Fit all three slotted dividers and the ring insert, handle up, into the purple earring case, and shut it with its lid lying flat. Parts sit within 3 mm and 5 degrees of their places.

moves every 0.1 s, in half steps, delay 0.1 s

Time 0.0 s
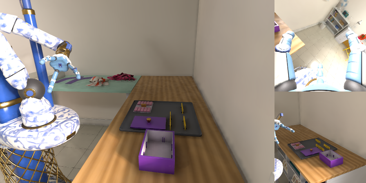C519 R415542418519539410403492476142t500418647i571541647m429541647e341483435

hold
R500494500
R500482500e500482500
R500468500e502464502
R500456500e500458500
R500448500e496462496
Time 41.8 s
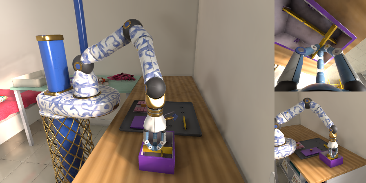C519 R511611393498600500485499401000t500491646i504504646m494504646e494499454

hold
hold
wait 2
R500502500
R500506500
R500510500
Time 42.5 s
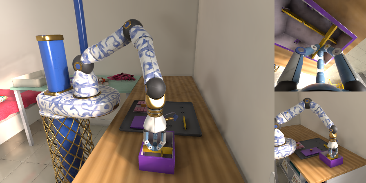C519 R511612393498600500485499401000t500491646i504504646m494504646e494499454

R500512500
R500512500
R500510500
R500510500
R500510500
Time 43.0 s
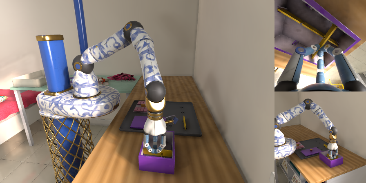C519 R511615393498600500484499401000t500491646i504504646m494504646e495500453

R500510500e506510503
R500512500500502500500
R500512502
R498510500i468479465
R498510500
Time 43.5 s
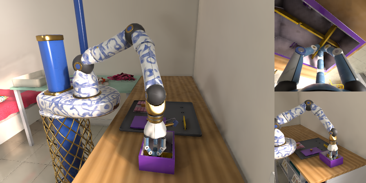C519 R511618393498600500484499401000t500491646i504504646m494504646e496503453

R500510500
R500510500
R500506500
hold
hold
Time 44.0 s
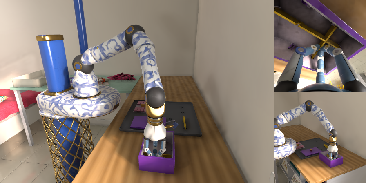C519 R511620393498600500484499401000t500491646i504504646m494504646e496504452

R500500500t500522486i475484477m527484477
R500498500t500507497i492495495m509495495
Rt500499500i501500500m499500500
Rt500499500i501500500m499500500
Rt500498499i501500499m499500499
Rt500498499i501500499m499500499
Rt500495499i507503499m494503499
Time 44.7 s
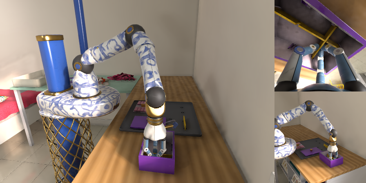C519 R511620393498600500484499401005t500488646i506506646m492506646e496504452

R500496500t500494500i509503500m494502500
R500488500t500496501
R500476500t500499501i504501501m497501501
R500460500
R500446502500498500500t500501500
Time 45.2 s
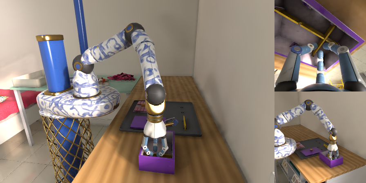C519 R511616393498600499484499401018t500482647i515509646m486508646e496502453

R503440506496496496500
R509444513491492489500
R519458526484484478500
R526472539477476468500
R529482543475474471500
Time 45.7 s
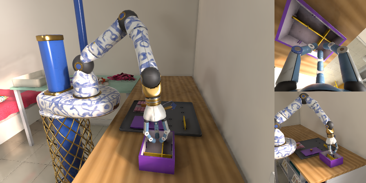C519 R515603397512599490493491401018t500483647i515509646m486508647e489489460

R527488541475474474500
R531490541475474476500e429452455
R529488541480474484500e441466454
R527492543483472492500e489488509
R531498543485470494500e533506565
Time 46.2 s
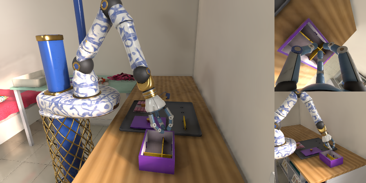C519 R523599408535591476514469406018t500483647i515509646m486508647e472474454

R539496548483466496500
R551494561484456504500
R554498571487450511500
R542500558491458513500
R531500541495470511500
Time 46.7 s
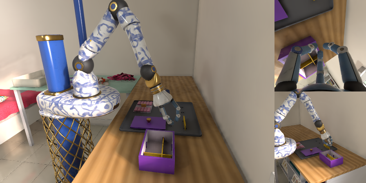C519 R536599425541589480550460423018t500483647i515509646m486508647e478475468

R528498533497476508500
R528500535497476510500
R537504548498466518500
R549506563499454526500
R554514571497452532500
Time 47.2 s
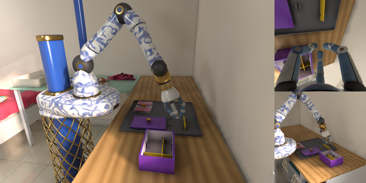C519 R546599436534593488575466443018t500483647i515509646m486508647e483478476

R554524569499456532500
R549530561503462530500
R542532552505470526500
R533530543504478522500e536562512
R524526534504482516500e527552509
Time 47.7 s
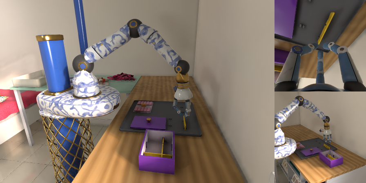C519 R558607453508600497596492474018t500483646i515509646m486508647e496496489

R516520522503488510500
R511512513503494506500
R507504507502496504500
hold
R500500500
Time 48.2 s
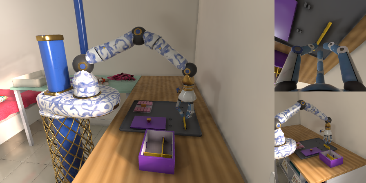C519 R562610458499600500598501482018t500483646i515509646m486508647e501505490

hold
hold
R500508500t500499500m499500500
R498516500
R498524500
R498530498
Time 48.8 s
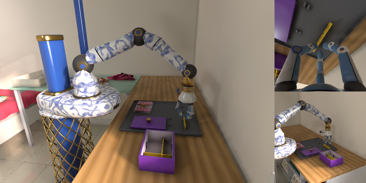C519 R562613458500600500598500482019t500482647i515509646m485508647e501506490

R500530498
R500526500
R498520502
R500514500
hold
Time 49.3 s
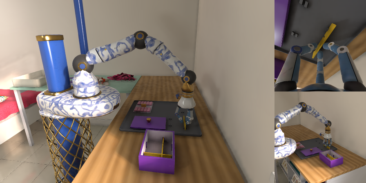C519 R562620458500600500598500482019t500482647i515509646m485508647e503511489

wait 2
Rt500503500i498498500m503499500
Rt500505500i496497500m504498500
Rm504498500
Rt500505500i496498500m505497500
Rt500505500i496498500m505497500
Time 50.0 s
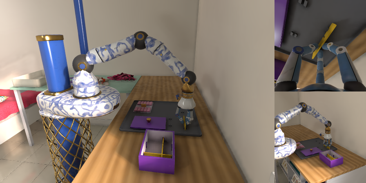C519 R562621458500600500598500482012t500486647i512507647m488507647e503511489

Rt500505500i496498500m505497500
Rt500499500i495497500m500500499
Rt500499499i495496499
Rt500503499i498498499m502498499
Rt500516492i485491489m517489490
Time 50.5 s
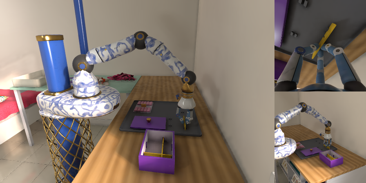C519 R562621458500600500598500482006t500487647i507505647m491506647e503511489

Rt500527484i473484476m530482477
Rt500533476i466479463m536478463
R500498500i467479465m534479465
R500490500t500531477
R500478500
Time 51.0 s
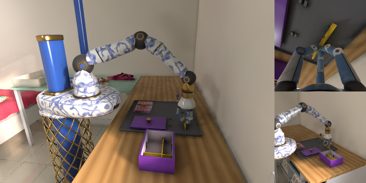C519 R562621458500600500598500482000t500491646i505504645m495504645e503511489

R500460500
R498446500
R498442500
R500446500
R500460500
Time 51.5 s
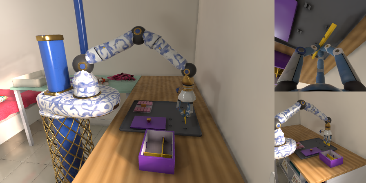C519 R562609458500600500598500482000t500491646i505504645m495504645e500504490

R500476500e495492507
R500490500
hold
hold
R495498494500504500500
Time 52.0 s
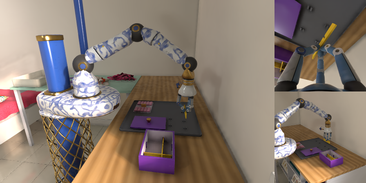C519 R562603458500600500598500482000t500491646i505504645m495504645e498501491

R489494487500508500500
R477490476500514500500
R466488465500520500500
R459486456500526500500
R454486449500530500500
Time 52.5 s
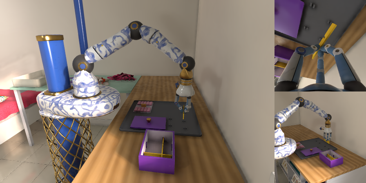C519 R557601453500600500596500472000t500491646i505504645m495504645e497497489

R454488449500534502500
R457490452500534502500e493486493
R459494458500534502500
R462498462500534500500
R464500460498534500500
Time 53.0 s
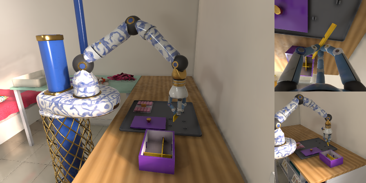C519 R544598440500600500582500443000t500491646i505504645m495504645e494492486

R463500458498534502500
R459500456500534502500
R457500454500534500500
R454500451500536500500e499498486
R454500451500534502500
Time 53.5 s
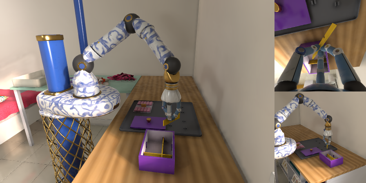C519 R533599428500600500559500419000t500491646i505504645m495504645e492490482

R454504451498534502500
R454506451498534500500
R457508456500530500500
R464510462500526500500
R473512469500520500500
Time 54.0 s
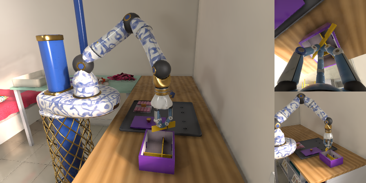C519 R520600415500600500531500405000t500491646i505504645m495504645e493490475

R477510476500516500500
R484506486500510500500
R491502491498506500500
hold
R500500498
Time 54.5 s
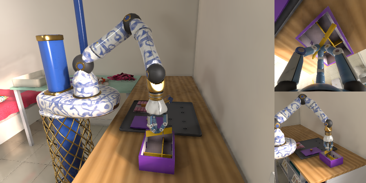C519 R515602409500600499517499401000t500491646i505504645m495504645e493491471

hold
hold
hold
R500510500502500500500
R500520500502502500500
R500524500500504500500e512520499
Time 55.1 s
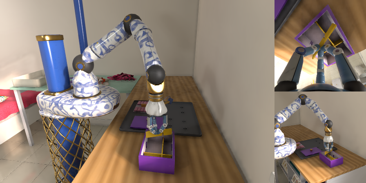C519 R515604409500600500517500401000t500491646i505504645m495504645e493492471

R500526500500506500500
R500520502500516500500
R498512502500526500500
R498510504500530500500
R498510504500530500500
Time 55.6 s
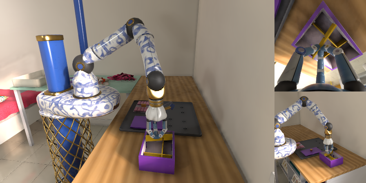C519 R515609409500600500501500400000t500491646i505504645m495504645e496496471

R500508504500528500500
R500504504500522500500
R500504502500514500500
R498502500500508500500
R500500500
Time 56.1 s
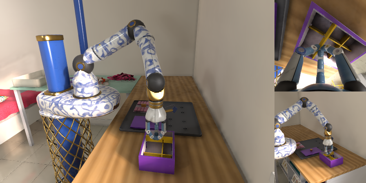C519 R515611410500600500481500402000t500491646i505504645m495504645e497498472

hold
hold
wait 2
R500502500
R500508502
R500510502
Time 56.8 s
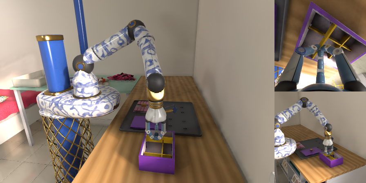C519 R515612410500600500480500402000t500491646i505504645m495504645e498498472

R500510500
R500510498
R500510500
R500510500
R500512500
